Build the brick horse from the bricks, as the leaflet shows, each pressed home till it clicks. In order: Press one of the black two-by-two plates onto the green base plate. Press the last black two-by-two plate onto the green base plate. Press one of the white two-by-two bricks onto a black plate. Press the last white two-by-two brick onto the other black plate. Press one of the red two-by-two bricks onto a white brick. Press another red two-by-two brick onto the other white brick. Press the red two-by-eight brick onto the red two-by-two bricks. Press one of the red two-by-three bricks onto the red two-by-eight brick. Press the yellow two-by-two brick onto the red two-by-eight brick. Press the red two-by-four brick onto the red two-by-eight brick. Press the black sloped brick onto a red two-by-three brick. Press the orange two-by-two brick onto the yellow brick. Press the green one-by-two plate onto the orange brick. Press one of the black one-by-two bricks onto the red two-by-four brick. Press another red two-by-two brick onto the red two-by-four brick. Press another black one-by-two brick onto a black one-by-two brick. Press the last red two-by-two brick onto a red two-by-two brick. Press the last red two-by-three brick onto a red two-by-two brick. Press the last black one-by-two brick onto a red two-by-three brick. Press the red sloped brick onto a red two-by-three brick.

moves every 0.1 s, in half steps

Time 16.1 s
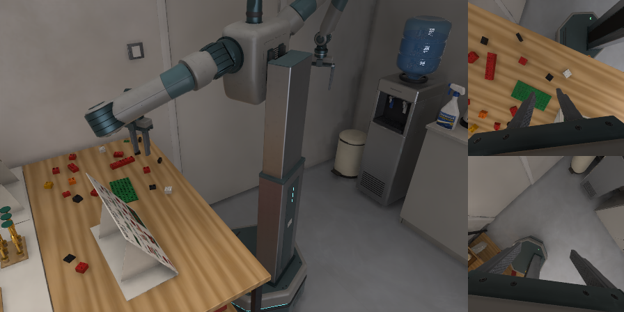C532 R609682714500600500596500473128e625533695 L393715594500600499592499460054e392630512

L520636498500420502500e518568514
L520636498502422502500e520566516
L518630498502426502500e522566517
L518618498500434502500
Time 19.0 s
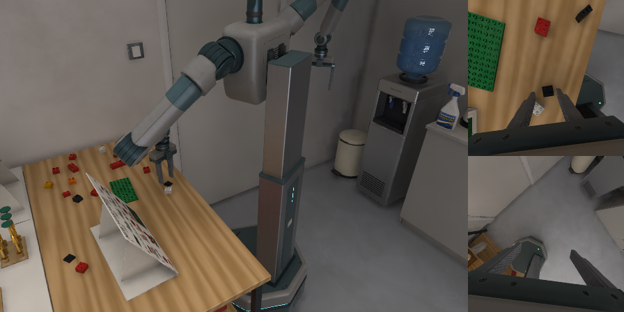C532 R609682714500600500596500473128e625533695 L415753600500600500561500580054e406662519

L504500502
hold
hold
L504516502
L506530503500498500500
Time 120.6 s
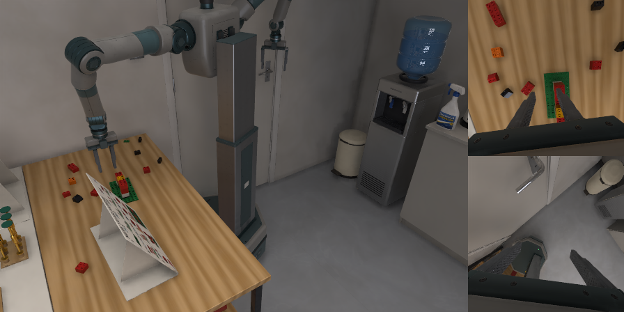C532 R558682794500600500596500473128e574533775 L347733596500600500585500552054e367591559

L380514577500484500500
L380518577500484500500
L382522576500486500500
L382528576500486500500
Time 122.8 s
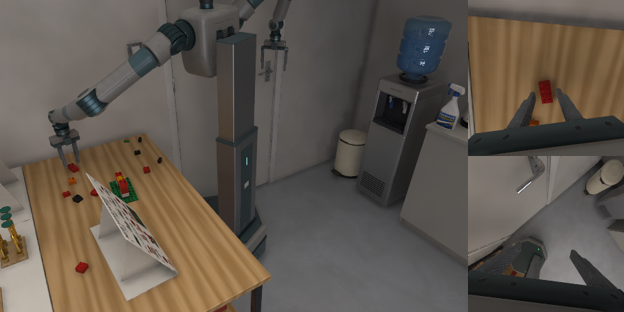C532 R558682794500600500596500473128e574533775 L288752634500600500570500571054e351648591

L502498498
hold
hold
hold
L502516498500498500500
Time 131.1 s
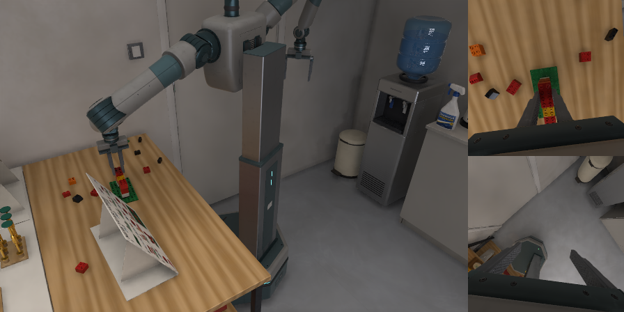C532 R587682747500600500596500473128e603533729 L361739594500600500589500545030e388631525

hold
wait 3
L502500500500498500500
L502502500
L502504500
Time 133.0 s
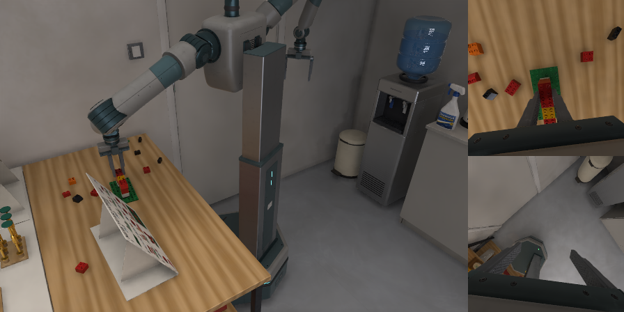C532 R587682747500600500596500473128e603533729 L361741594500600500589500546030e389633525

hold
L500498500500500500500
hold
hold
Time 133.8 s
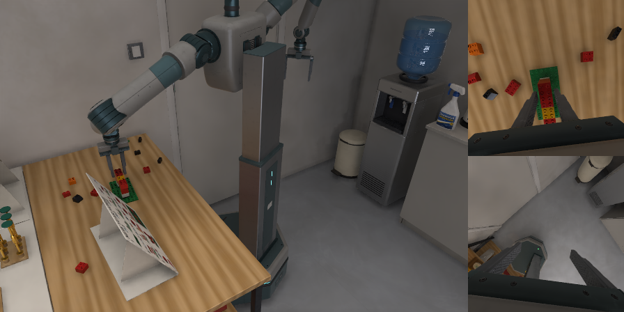C532 R587682747500600500596500473128e603533729 L361741594500600500589500546043e389633525

hold
L500498500
L500478500
L498454498500498500500
L483446490500494500500
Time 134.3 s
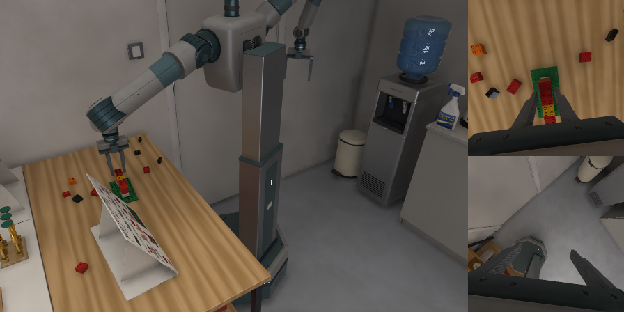C532 R587681747500600500596500473128e603533729 L361737594500600500588500547043e389631524

L465454480500486500500
L440480467502476500500
L416506456502464500511
L399528448500456500500
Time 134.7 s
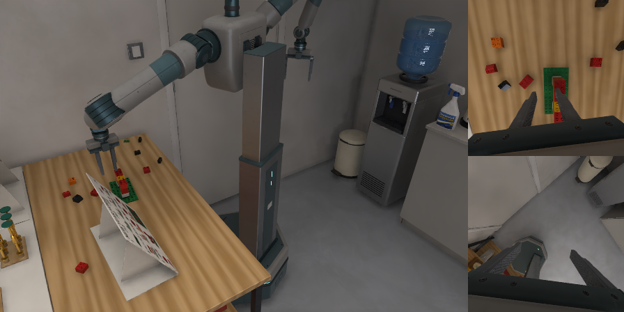C532 R588682747500600500596500473128e603533729 L350734588500600500581500559054e388627523

L393542444500452500500
L393550444500452500500
L393554444500452502500
L395556446498452502500
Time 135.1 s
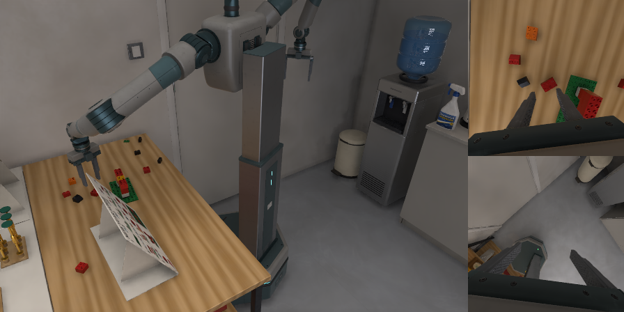C532 R587681747500600500596500473128e603533729 L332743579501600501561499579054e386633528

L399558448498454502500
L414552454498462502500
L433544464498474502500
L457528477
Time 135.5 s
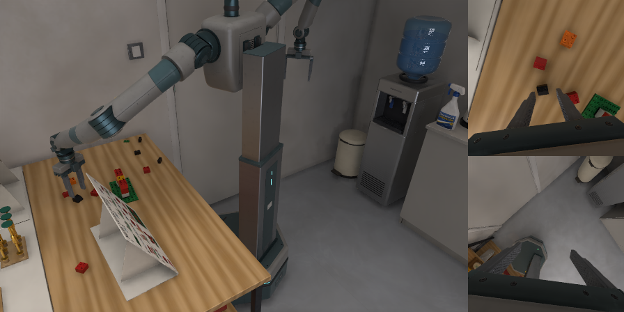C532 R587681747500600500596500473128e603533729 L317751572501600501543499590054e383643536

hold
hold
hold
hold
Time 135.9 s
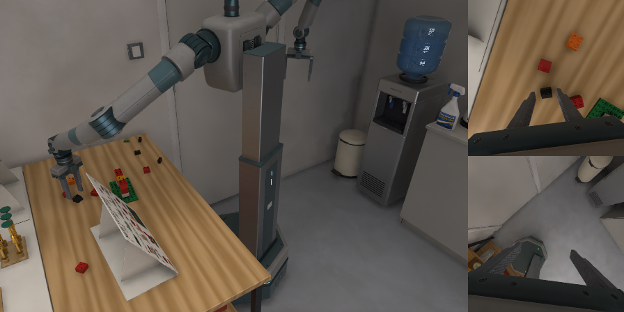C532 R587682747500600500596500473128e603533729 L316752571500600500542500591054e383645538

hold
L502516500500498500500
L502532500
L502536500
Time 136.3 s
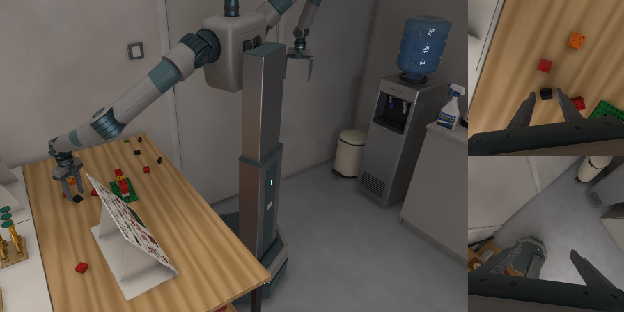C532 R587682747500600500596500473128e603533729 L316756571500600500542500591054e383646539

L502526500
hold
hold
L502500500
hold
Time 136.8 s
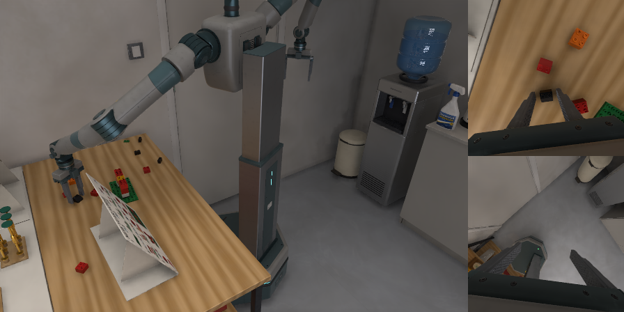C532 R587682747500600500596500473128e603533729 L316758571500600500541500591054e383648541

hold
L500498500500500500460
L500498500500500500460
L502498500500500500460
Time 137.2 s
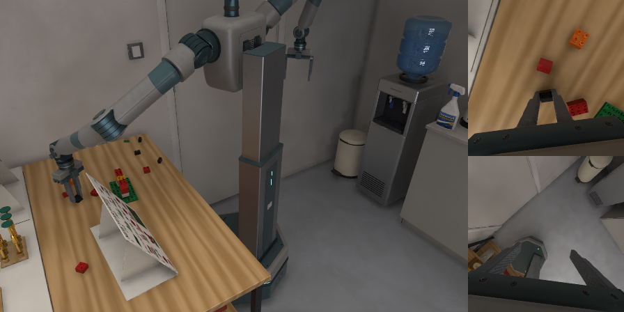C532 R587682747500600500596500473128e603533729 L316758571500600500541500591030e383648541

L502498500
L504482500
L506456499
L524436499500506502500
L550428500500514500500
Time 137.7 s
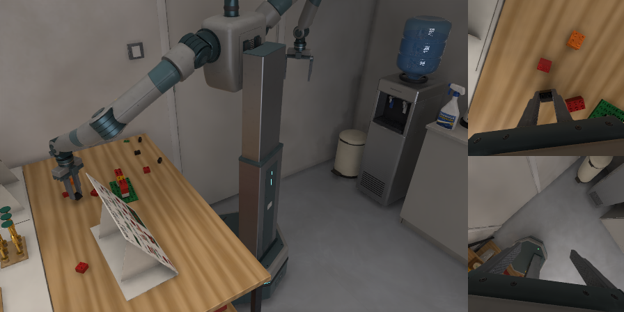C532 R587681747500600500596500473128e603533729 L317753571500600500542500591030e383645538

L583430500500526500500
L607432499502536498500
L623436499502542498500
L631438501502546498500
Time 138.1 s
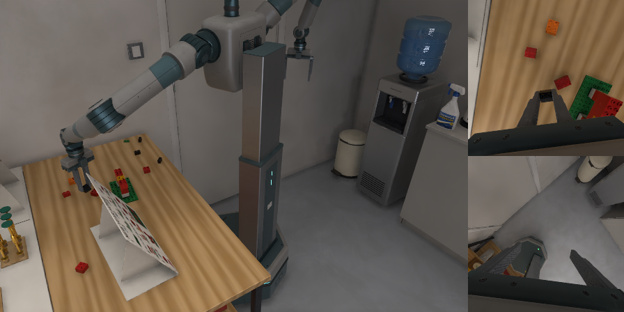C532 R587681747500600500596500473128e603533729 L332742571499600499558501582030e388630525

L635444502502548498500
L637450502502548496500
L637458502500548496500
L633464502500546498500
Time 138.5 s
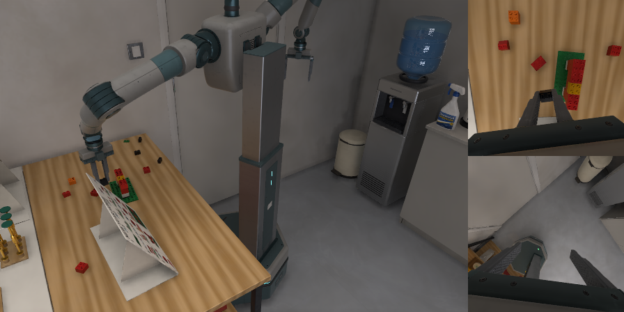C532 R587682747500600500596500473128e603533729 L354733571499600500578501563030e392613516

L621474502500540498500
L601488502502530498500
L571502502502518498500
L538510499
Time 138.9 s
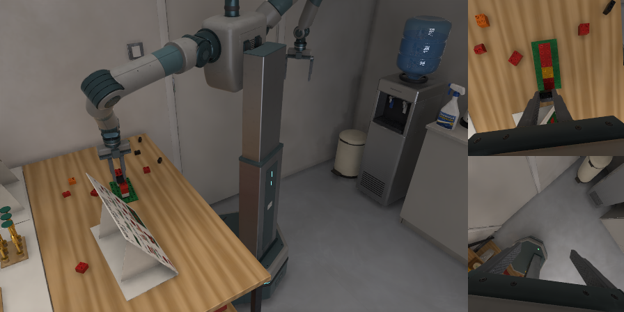C532 R588682747500600500596500473128e603533729 L371731571499600500588501547030e394604514

L516512498
hold
hold
L500500502
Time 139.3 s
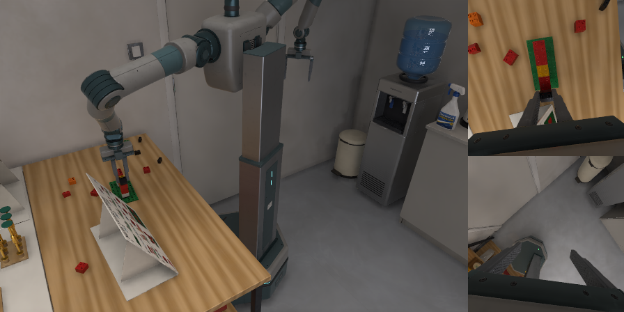C532 R587681747500600500596500473128e603533729 L373732570500600500589500546030e394605514

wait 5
L500498502
hold
hold
L500504502
L500510502500500498500
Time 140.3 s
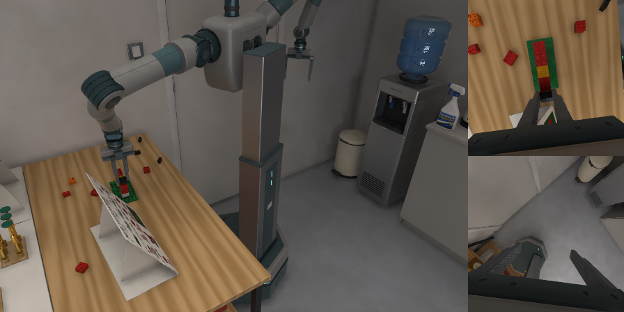C532 R587682747500600500596500473128e603533729 L373733571500600500589500546030e394605514

L500512502
hold
hold
hold
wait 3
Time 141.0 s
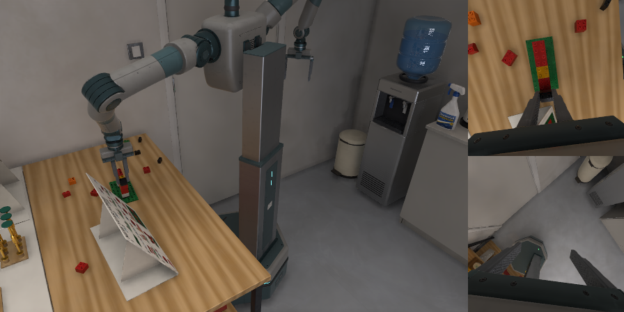C532 R587682747500600500596500473128e603533729 L373734571500600500589500546030e394607514

L500500500
L502502500500498500500
L502502498
L502504500
hold
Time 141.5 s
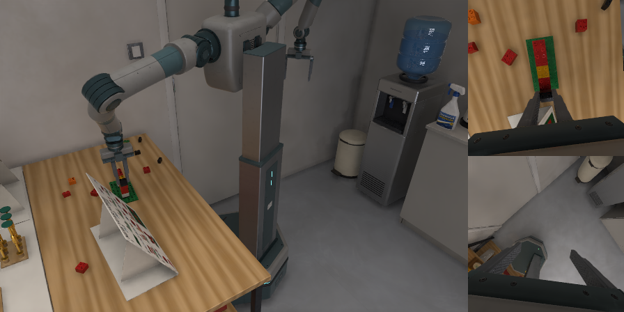C532 R587682747500600500596500473128e603533729 L373735571500600500589500546030e394607514

L500504500
L500502500
L502502500
hold
L502502502
hold
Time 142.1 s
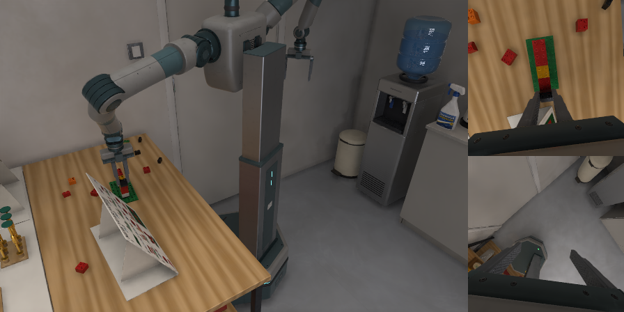C532 R587682747500600500596500473128e603533729 L373735571500600500589500546030e394608514

L500504500
hold
L500504500
hold
L500506500
hold
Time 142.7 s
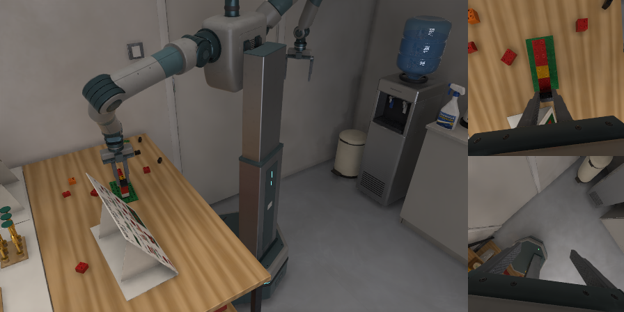C532 R588682747500600500596500473128e603533729 L373736571500600500589500546030e394608515

L500506500
hold
L500504500
L500506500
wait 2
L500508500
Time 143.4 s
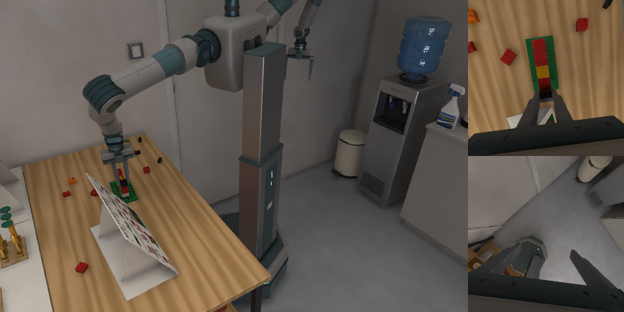C532 R588682747500600500596500473128e603533729 L373736571500600500589500546030e394609515

L500500500
hold
hold
hold
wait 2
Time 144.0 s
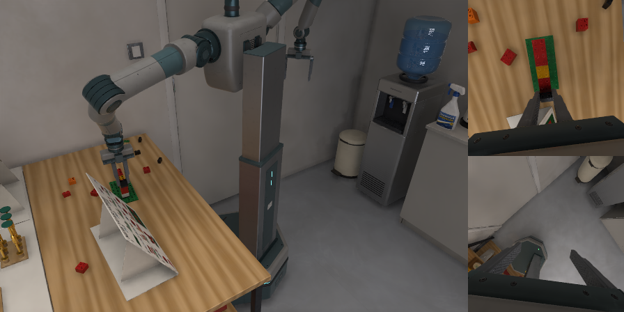C532 R587682747500600500596500473128e603533729 L373736571500600500589500546030e394609515

L500500500498500502515
L500496500498500502513
L498474502
L494452503
